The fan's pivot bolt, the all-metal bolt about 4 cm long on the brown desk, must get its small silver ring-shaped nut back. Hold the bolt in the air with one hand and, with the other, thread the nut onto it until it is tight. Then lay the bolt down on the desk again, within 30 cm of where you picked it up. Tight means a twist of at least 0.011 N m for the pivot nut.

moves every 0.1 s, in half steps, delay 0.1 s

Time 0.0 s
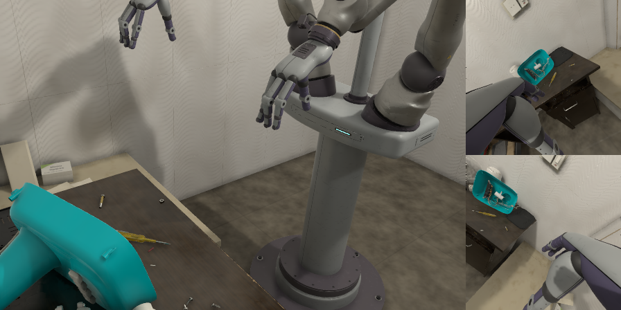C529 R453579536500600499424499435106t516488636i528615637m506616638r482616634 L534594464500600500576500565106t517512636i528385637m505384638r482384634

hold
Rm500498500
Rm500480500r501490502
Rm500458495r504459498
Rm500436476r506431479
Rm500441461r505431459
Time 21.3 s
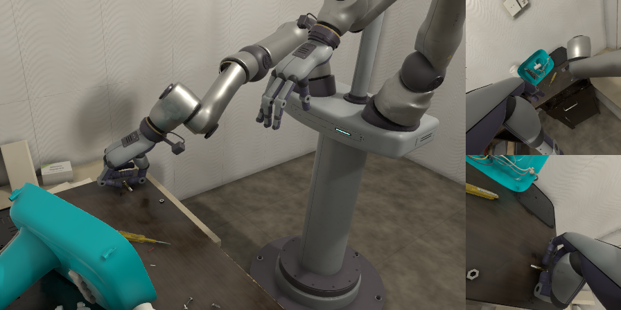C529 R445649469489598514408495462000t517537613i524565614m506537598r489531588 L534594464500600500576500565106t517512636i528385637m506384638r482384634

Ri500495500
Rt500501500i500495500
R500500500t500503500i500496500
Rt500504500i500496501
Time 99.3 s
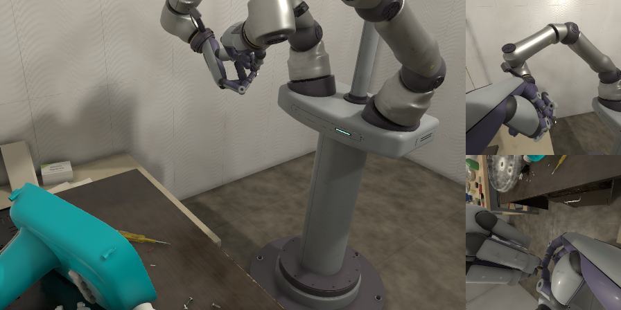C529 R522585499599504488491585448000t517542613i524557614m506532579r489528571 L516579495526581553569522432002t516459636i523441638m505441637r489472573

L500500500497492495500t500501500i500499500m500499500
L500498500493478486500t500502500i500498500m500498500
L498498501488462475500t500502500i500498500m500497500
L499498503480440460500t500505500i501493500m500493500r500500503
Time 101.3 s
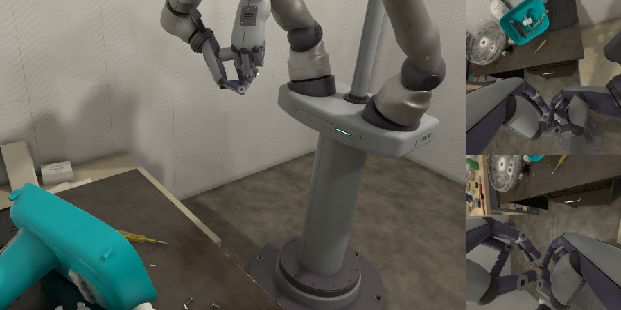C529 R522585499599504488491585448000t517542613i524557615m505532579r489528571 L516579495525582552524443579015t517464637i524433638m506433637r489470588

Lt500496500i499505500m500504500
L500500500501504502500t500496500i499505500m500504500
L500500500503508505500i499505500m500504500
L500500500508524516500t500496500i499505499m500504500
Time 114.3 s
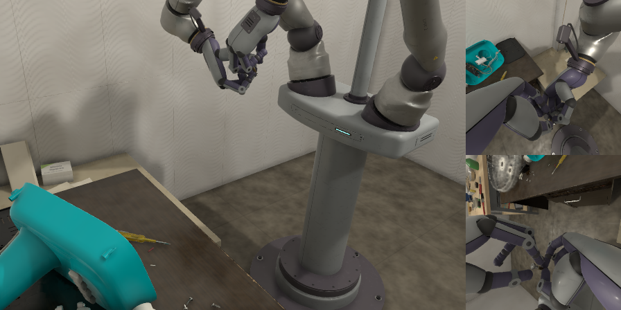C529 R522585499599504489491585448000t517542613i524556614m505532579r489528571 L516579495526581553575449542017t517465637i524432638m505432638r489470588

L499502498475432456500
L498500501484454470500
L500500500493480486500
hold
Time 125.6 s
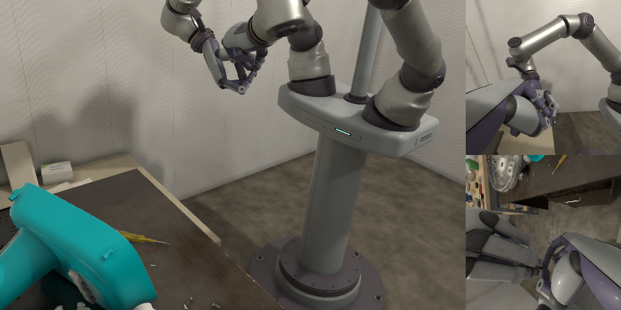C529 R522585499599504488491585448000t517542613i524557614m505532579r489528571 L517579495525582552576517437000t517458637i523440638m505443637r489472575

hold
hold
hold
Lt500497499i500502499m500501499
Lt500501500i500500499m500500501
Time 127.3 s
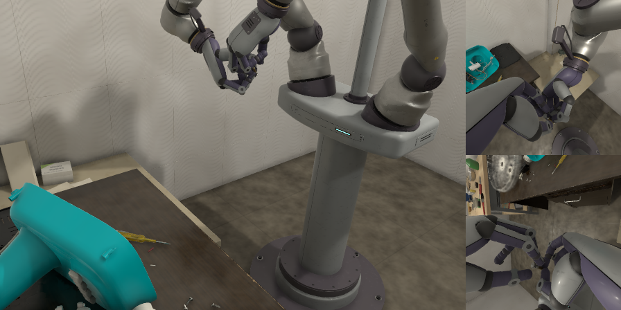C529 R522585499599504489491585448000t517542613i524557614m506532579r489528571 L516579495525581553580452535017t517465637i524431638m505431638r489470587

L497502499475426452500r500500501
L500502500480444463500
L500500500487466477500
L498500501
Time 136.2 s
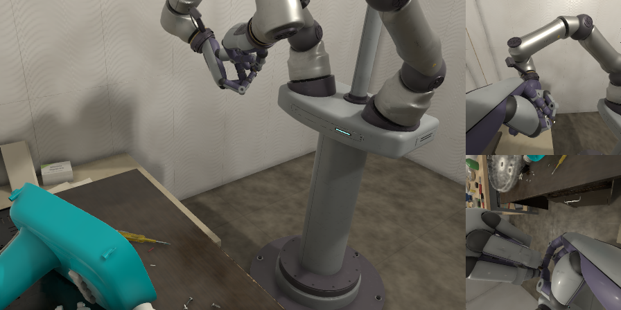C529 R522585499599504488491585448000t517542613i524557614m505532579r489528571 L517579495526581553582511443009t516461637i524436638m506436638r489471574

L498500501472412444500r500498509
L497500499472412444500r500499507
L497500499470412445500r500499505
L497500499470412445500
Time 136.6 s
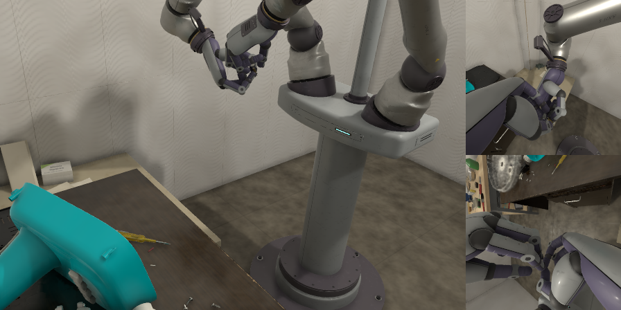C529 R522585499599504489491585448000t517542613i524557614m505532579r489528571 L516579495526580553595468502017t516465637i524431638m505432638r489470585

L497500499470414445500
L497502499472416444500r500500501
L497502499475426452500
L497500499480444463500
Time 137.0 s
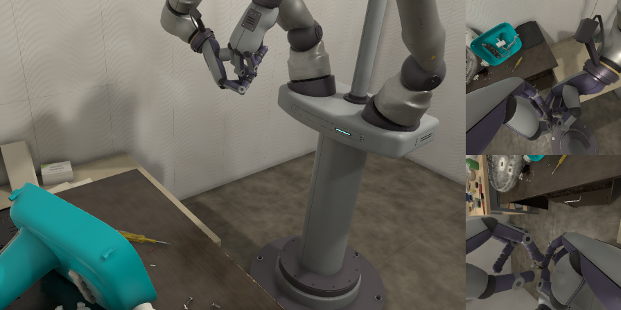C529 R522585499599504489491585448000t517542613i524557614m506532579r489528571 L516579495525581553553443563017t516465637i524431638m506432638r489469588

L500500500488468479500
hold
hold
hold
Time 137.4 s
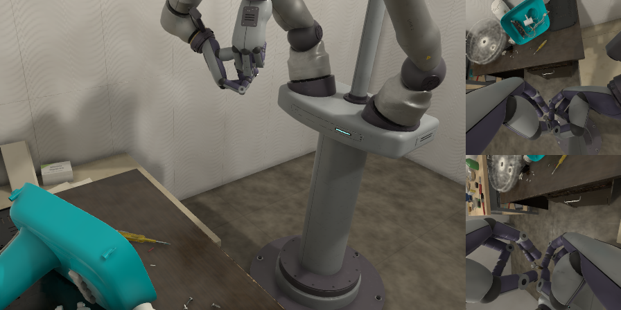C529 R522585499599504488491585448000t517542613i524557614m506532579r489528571 L516579495524582552523443579017t516465637i524431638m506432638r489470588

Lt501496500i500503500m500503500
L498502501502500499500t501494500i499506500m500505500
Lm500505500
L500500500500502500500t500494500i499506500m500505500
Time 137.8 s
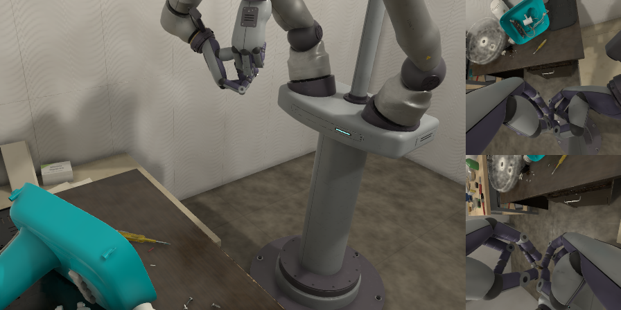C529 R522585499599504488491585448000t517542613i524557614m506532579r489528571 L516579495525582552523443579009t517461637i524435638m505436638r489470588

L500500500501504502500t500495500i499506500m500505500
L500500500503508505500t500499500i499506500m500505500
L500500500508524516500t500497499i500502499m500501499
L502500499515546529500t500492497i500502498m500501498r500500497
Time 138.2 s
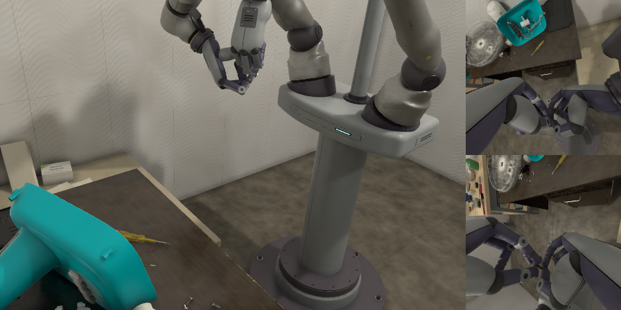C529 R522585499599504488491585448000t517542613i524557614m506532579r489528571 L516579495525581552530442576003t517460638i523441639m506440638r489470588

L502498499519566543500t501490496i500502498m500501498r500502495
L503498501526580552500i500504499m500503499
Rt500503497i500498499 L503498501527586557500t500493498r500501495
Rm500500501 L502498499528586559500t500494499m500504499r500501495
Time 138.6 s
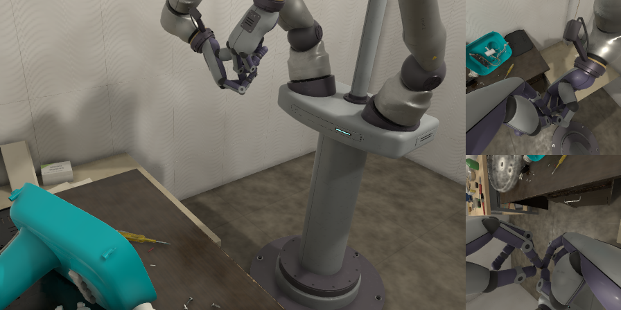C529 R522585499599504488491585448000t518542613i524557614m506532579r489528571 L516579495526581552578450538000t517456636i523439638m505439638r489471584

Rm500500502 L502498499529586557500i500505498r500501495
Rr500500501 L501500497529588557500r500501495
L500498500529590557500r500501495
L502498499528588556500
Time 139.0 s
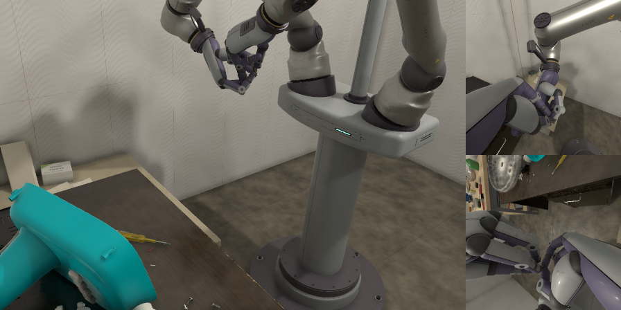C529 R522585499599504488491585448000t517542613i524557614m505532581r489528571 L516579495526581552595488472001t517457637i523440638m506440638r489472577

L502500499524570546500r500500497
Rm500500499r500500499 L502502499520552533500
L502500499511528517500r500499498
Rm500500498
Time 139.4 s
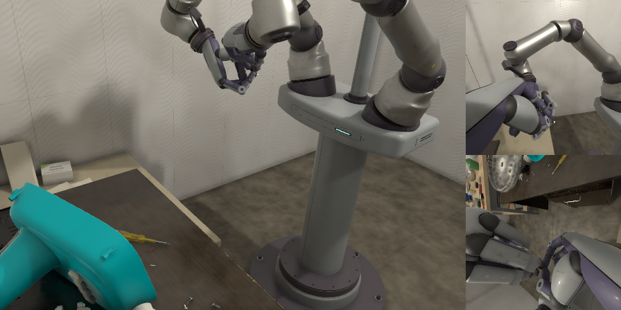C529 R522585499599504488491585448000t517542613i524557614m505532580r489528571 L517579495526581552571521433000t517457637i523440638m505440638r489472574

Ri500497499
Rt500504497
Lt500495498i500503499m500502499
Lt500498500i500501500m500501500
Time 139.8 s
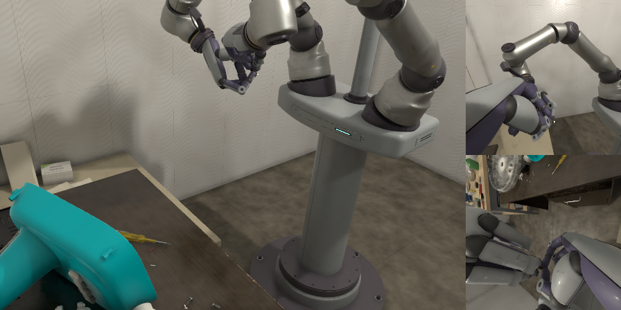C529 R522585499599504488491585448000t517542613i524557614m506532579r489528571 L517579495526581553570522432001t517457637i523440638m505440638r489472573

Lt500501500i500499500m500499500
Rt501504496 L500500500499498498500t500501500i500499500m500499500
L500500500497494495500t500502500i500498500m500498500
L498498501494478487500t500502500i500498500m500497500
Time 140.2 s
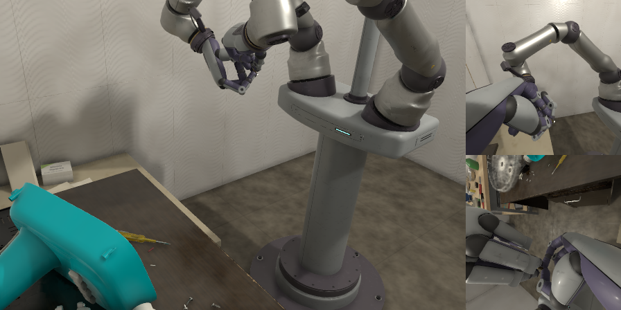C529 R522585499599504489491585448000t517542613i524557614m505532579r489528571 L517579495526581553571521433004t517459637i523439638m505439638r489472573

L498498501489460476500t500505500i501494500m500494500r500500503
Ri500497499 L499500503480440460500t500506499i501494499m500493499r500499509
L498500501475422449500m500496500r500498510
Rt501505496 L498500501472412444500t500502500i500498500r500498510
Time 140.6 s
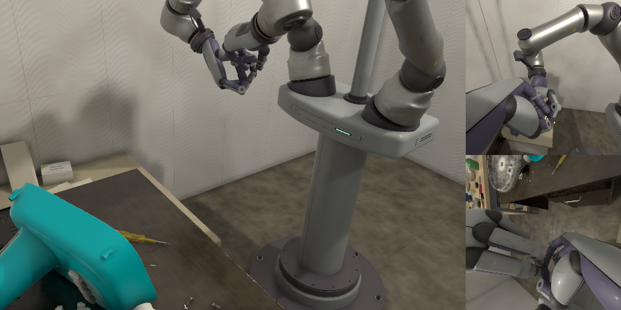C529 R522585499599504489491585448000t517542613i524557614m506532579r489528571 L517579495526581553592496461015t516464637i524433638m506432638r489471578

Ri500496498 L499500498470412445500r500499507
L497500499469412444500r500499505
L497500499469412444500
L496500501470412445500
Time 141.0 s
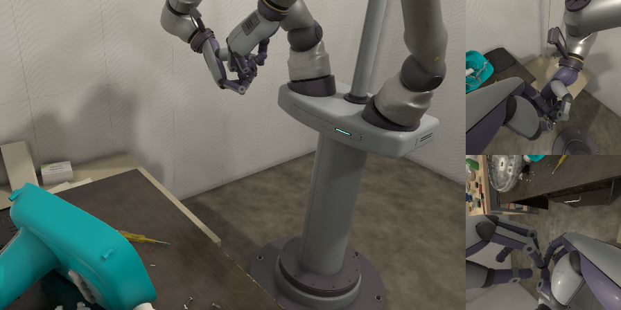C529 R522585499599504489491585448000t517542613i524557614m505532579r489528571 L516579495526581553585455527017t516465637i524431638m505432638r489470587

L496500501472412444500r500500501
Rt501506495 L497502499475426452500
L499502498480444463500
Ri500496498 L500500500488468479500
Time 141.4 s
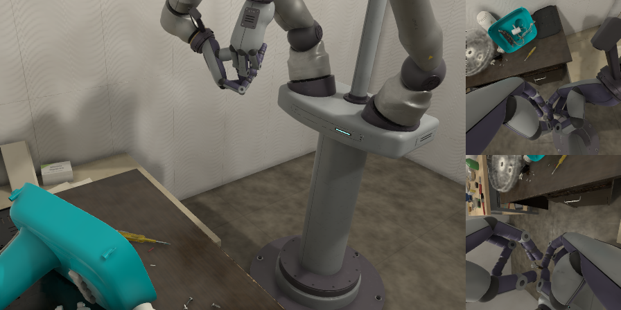C529 R522585499599504489491585448000t517542613i524557614m505532579r489528571 L516579495524582552535442574017t516465637i524431638m506432638r489469588

hold
hold
Ri500495498 L500502500
Rt501507495 Lt500496500i500504500m500504500
L500502500501500497500t500494500i499506500m500506500
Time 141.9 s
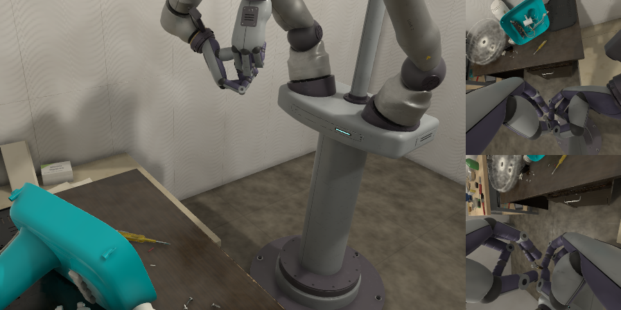C529 R522585499599504488491585448000t517542613i524557614m505532579r489528571 L516579495524582552524443579017t516465637i524431638m505432638r489469588

Lt500494500m500506500
Lt500494500i499506500m500506500
L500500500501502502500t500499500i499506500m500506500
L500500500502504503500i499506500m500506500
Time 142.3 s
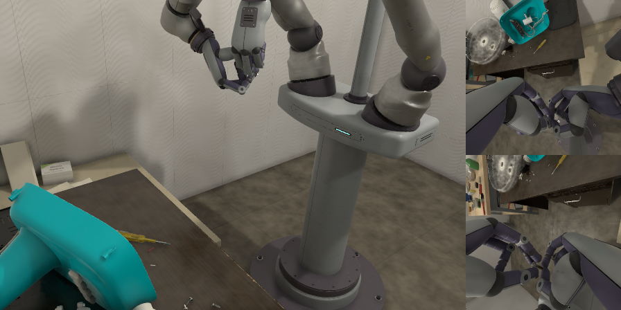C529 R522585499599504488491585448000t517542613i524556614m506532579r489528571 L516579495525582552523443579005t516460637i523438638m505438638r489469588

L500500500502508506500t500494498i500501499m500501499r500500499
L500500500508524516500t501489496i500501498m500501498r500501495
L500500500515544529500t501489497m500500498
L502498499521564541500i500504498m500504498r500501495
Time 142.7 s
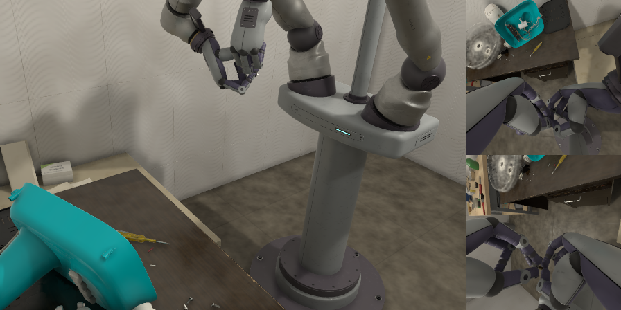C529 R522585499599504488491585448000t517542613i524556614m505532579r489528571 L516579495525581552534442574002t516459637i523440638m506441638r489470587

L503498501526580552500i500506498r500501495
L502498499528588559500t500493498r500501495
L502498499528588559500i500505499r500501495
L502498499528588559500t500492498m500503499r500501495
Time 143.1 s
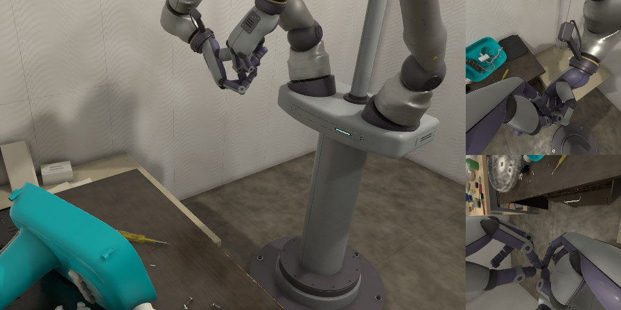C529 R522585499599504488491585448000t517542613i524556614m505532579r489528571 L516579495526581552583454530000t517457637i523440638m506441638r489471580

L502500499529588557500r500501495
L500498500529588557500
L502500499528586556500r500500497
L502500499524572546500
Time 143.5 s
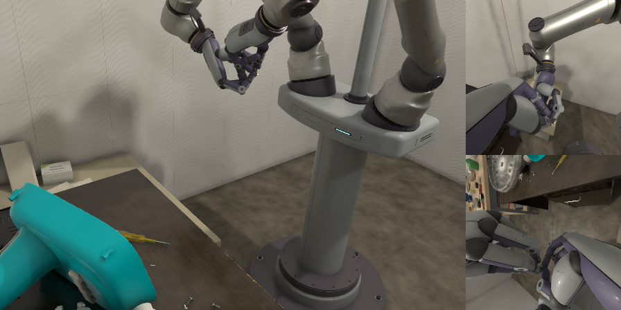C529 R522585499599504488491585448000t517542613i524556614m505532579r489528571 L517579495526582552593493464000t517457637i523440638m506441638r489472574

L502500499520552533500
L503500501511530517500
hold
hold
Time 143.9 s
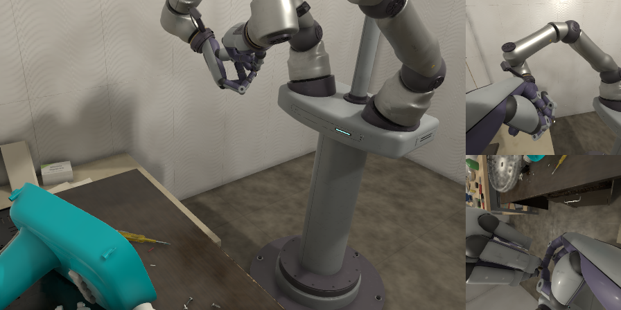C529 R522585499599504488491585448000t517542613i524556614m505532579r489528571 L517579495525581552570522432000t517457637i523440638m505441638r489472573

hold
L500500500t500496499i500503499m500502499
L500500500500498500500t501500500i500501500m500499500
L500500500499496498500t500501500i500499500
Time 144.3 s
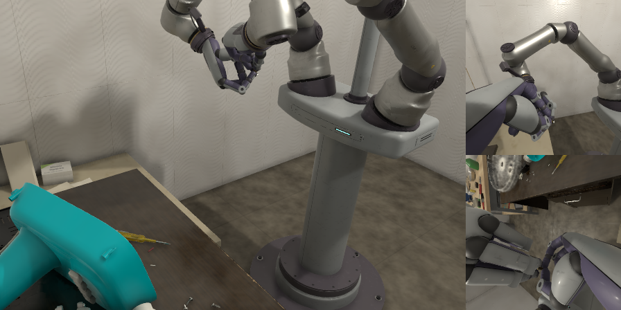C529 R522585499599504488491585448000t517542613i524556614m505532579r489528571 L517579495526581553570522432000t517457637i523440638m505441638r489472573

L500500500497492495500t500501500i500498500m500498500
L498500501494480487500t500502500i500497500m500498500
L498498501489462476500t500503500i500497500m500497500
L498500501480438460500t500507499i501493499m500491499r500500506
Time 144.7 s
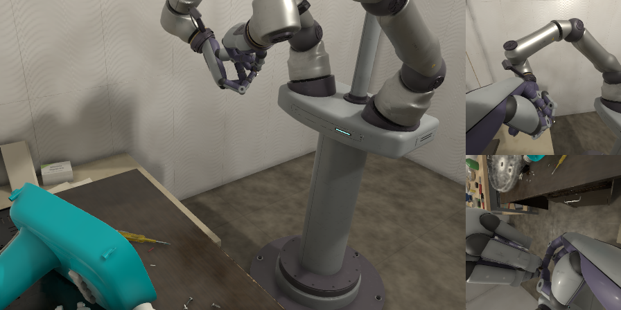C529 R522585499599504488491585448000t517542613i524556614m505532579r489528571 L517579495526581553576517437005t517459638i523437638m506439638r489472573

L498500501475420449500t500505499i501495499m500493499r500499510
L499500498473414446500m500496500r500498511
L499500498471412443500r500498509
L497500499471412443500
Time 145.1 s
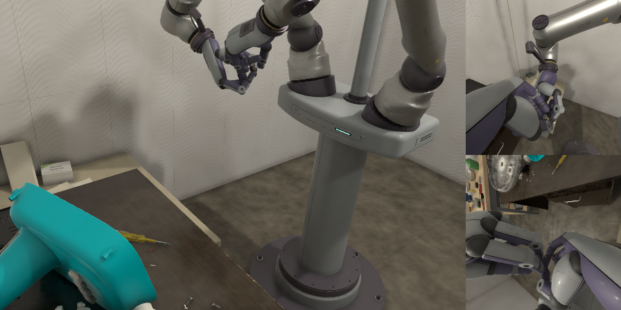C529 R522585499599504489491585448000t517542613i524556614m506532579r489528571 L517579495526581553597479486017t517465637i524431638m506431638r489471582

L496500501470412445500r500499504
L496500501470412445500
L497500499470416445500
L497500499475426452500
